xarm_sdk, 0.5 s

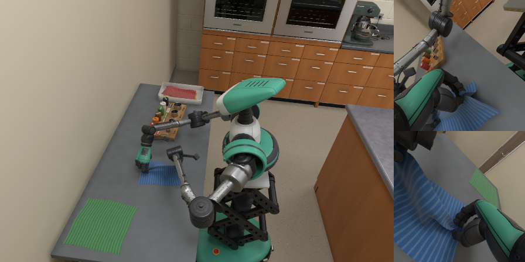R 531 55 15, 5 1 -100, 0 100 1, 11, tips 15 30 124, 24 58 126, 6 55 125, -10 40 63, -21 39 57. L 355 67 82, 4 0 -100, -1 100 0, 0, tips 14 -42 122, 24 -55 125, 6 -55 124, -10 -43 56, -22 -42 51. Base. Camera 223 1144 1190, 4 -78 -62, -99 -10 7
right.set_servo_cartesian([530.9, 55.5, 15.4, 179.4, 2.9, 179.8])
right.set_gripper_position(101)
right.move_thumb(15.2, 30.3, 123.9)
right.move_index(24.1, 58.2, 125.6)
right.move_middle(5.9, 55.1, 124.8)
right.move_ring(-9.5, 40.4, 62.7)
right.move_little(-21.1, 39.5, 56.6)
left.set_servo_cartesian([355.1, 66.8, 82.0, 179.9, 2.6, -179.7])
left.set_gripper_position(0)
left.move_thumb(14.0, -41.5, 122.4)
left.move_index(23.7, -55.0, 124.7)
left.move_middle(5.9, -55.0, 124.2)
left.move_ring(-9.7, -42.5, 56.1)
left.move_little(-21.8, -41.8, 51.3)
base.move(0.0, 0.0, 0.0)

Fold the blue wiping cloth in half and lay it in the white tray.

right.set_servo_cartesian([530.9, 53.2, 13.0, 179.8, 2.6, 179.8])
right.set_gripper_position(0)
right.move_thumb(16.2, 43.9, 119.9)
right.move_index(22.2, 48.9, 122.8)
right.move_middle(5.9, 48.8, 122.2)
right.move_ring(-10.0, 40.4, 62.1)
right.move_little(-21.4, 39.5, 56.1)
left.set_servo_cartesian([355.4, 66.5, 82.0, 179.8, 2.5, -179.7])
left.move_thumb(16.5, -53.5, 117.6)
left.move_index(22.5, -48.5, 122.6)
left.move_middle(5.6, -49.0, 121.3)
left.move_ring(-10.2, -42.0, 56.4)
left.move_little(-21.3, -41.5, 51.6)
base.move(0.0, 0.1, 0.0)
